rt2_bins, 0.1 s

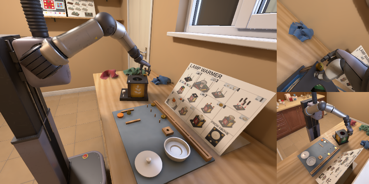R 595 73 149, 0 0 -100, 98 -22 0, 23, tips 10 15 104, 13 63 106, 6 37 56, -8 35 49. Base. Camera 232 -715 458, 33 82 -47, 93 -36 2

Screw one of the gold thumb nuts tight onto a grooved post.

0 128 128 128 128 128 164 180 128 128 128 128 128 128 128 128 130 128 127 129 128 128 128
